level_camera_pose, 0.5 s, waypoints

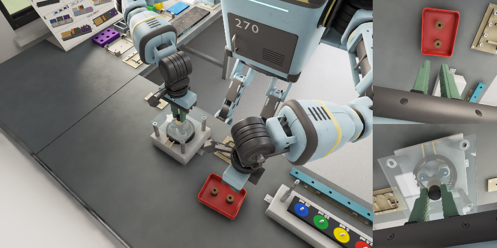R -45 636 509, -1 100 0, -79 0 62, 21. L 115 610 258, 0 100 0, 61 0 79, 18. Base. Camera 781, -3 80 60, 100 3 0
R489659377499600500421500562021 L529652314500600500561500579018 B500500500

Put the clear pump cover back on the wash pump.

R489661377500600500422500562000 B499500500
